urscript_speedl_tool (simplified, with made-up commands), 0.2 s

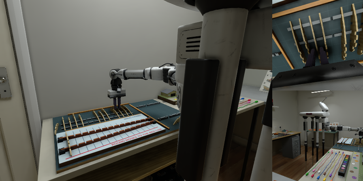R -128 340 930, 0 100 0, -86 0 -51, 16. Base. Camera 388, 0 24 97, 100 0 0

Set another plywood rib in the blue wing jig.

speedl(in_tool([0.000, 0.000, 0.039, 0.00, 0.00, 0.00]), a=5)
rq_move(219)
set_base([0.000, 0.000, 0.00])
